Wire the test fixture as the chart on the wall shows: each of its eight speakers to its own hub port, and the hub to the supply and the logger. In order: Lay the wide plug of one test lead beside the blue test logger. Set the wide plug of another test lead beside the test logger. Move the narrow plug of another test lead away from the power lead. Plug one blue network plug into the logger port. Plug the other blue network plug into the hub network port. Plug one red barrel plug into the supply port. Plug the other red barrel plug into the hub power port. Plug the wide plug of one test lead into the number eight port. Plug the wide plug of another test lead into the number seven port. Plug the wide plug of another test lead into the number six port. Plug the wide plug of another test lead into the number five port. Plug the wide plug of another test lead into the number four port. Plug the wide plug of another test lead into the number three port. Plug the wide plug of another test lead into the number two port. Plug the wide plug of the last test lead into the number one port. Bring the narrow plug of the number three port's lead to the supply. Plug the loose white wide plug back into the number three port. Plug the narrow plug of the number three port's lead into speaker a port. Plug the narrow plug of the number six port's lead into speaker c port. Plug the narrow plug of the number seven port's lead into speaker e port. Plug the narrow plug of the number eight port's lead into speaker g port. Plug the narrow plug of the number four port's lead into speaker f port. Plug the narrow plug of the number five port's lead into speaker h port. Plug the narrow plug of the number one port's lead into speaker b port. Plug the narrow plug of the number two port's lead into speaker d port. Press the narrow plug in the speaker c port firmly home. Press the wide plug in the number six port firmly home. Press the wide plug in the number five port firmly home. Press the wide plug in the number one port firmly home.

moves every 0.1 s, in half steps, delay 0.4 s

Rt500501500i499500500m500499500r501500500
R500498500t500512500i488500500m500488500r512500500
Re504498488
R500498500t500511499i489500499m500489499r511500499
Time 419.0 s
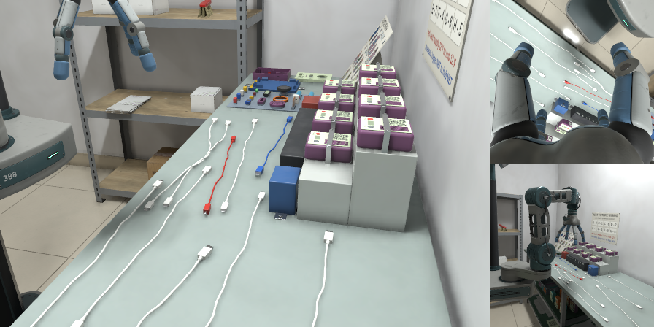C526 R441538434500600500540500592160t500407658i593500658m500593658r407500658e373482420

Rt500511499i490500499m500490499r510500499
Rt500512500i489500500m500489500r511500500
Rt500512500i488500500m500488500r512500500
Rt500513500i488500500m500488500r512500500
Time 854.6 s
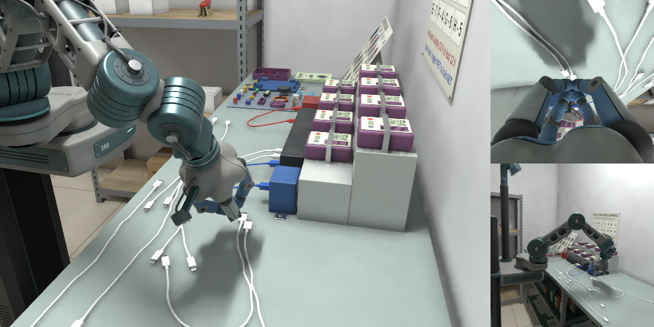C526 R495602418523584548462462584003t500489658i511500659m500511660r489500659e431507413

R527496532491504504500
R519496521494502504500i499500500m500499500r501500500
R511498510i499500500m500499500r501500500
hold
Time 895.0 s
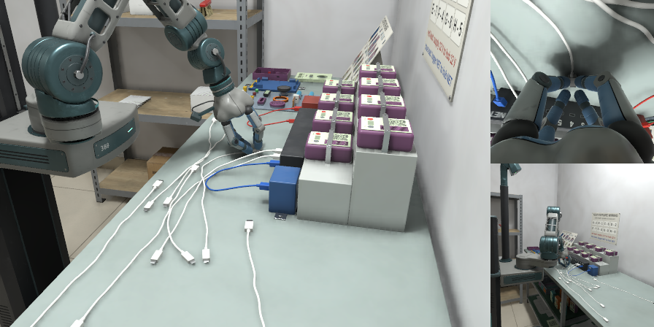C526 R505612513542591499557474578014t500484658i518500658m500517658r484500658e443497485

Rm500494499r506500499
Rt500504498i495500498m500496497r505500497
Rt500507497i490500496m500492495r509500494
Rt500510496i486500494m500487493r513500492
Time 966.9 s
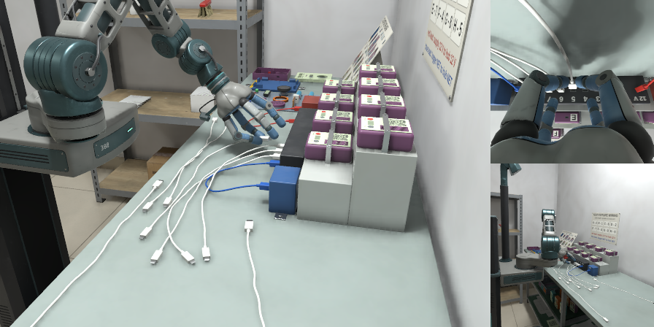C526 R512605512566573481570452553061t500480657i520500656m500559667r442500666e440503497

hold
Rm500505498r490500498
Rm500505498r490500498
Rm500505498r490500498
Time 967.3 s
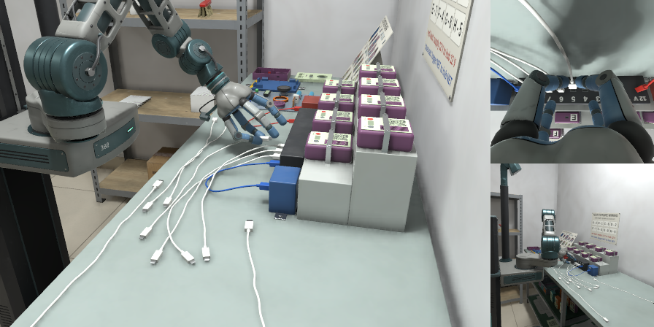C526 R512605512566573481570452553066t500480657i520500656m500565664r434500664e440503497

Rm500506497r491500497
Rm500507497r492500497
Rm500508497r492500497
hold
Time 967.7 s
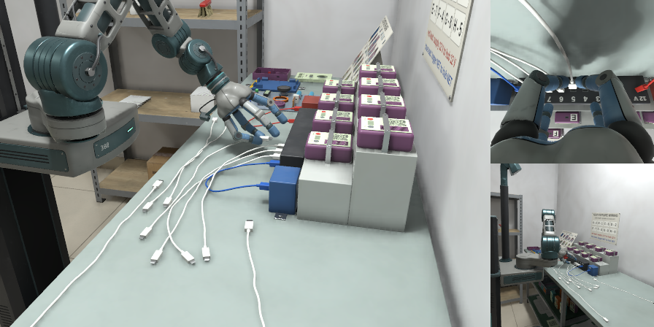C526 R512605512566573481570452553071t500480657i520500656m500570662r425500662e440503497

hold
hold
R505502498500502500500
R514504498500506500500
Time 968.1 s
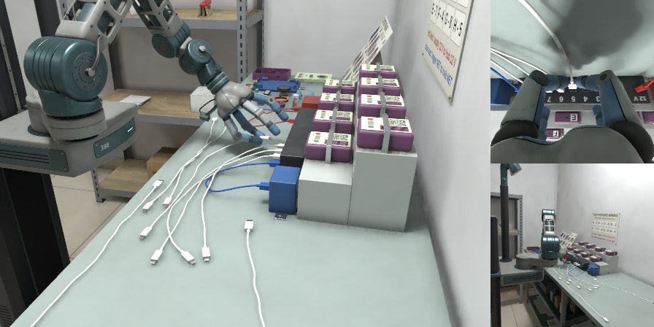C526 R512605512566573481570452553078t500480657i520500656m500577659r416500659e440503497

R525504495498508499500
R532504494496510500500
R534504495496508498500
R530504495498506499500
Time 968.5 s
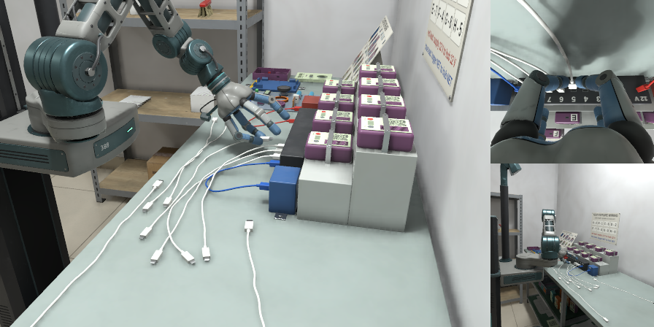C526 R514606512565573479571452552081t500480657i520500656m500580658r413500658e441504498

R520502497498504499500
R510500498
hold
hold
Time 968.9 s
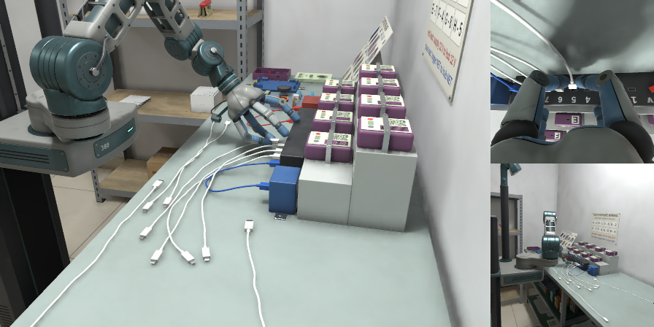C526 R520607511564572474573452549081t500480657i520500656m500580658r413500658e445506500

hold
R503500499
R505498498
R508498497
R510498498
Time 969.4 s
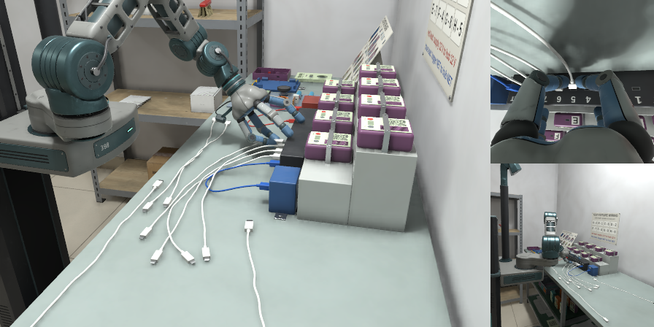C526 R522607510564572473574453548081t500480657i520500656m500580658r413500658e447507501

R508500497
R507500499
hold
R503500499
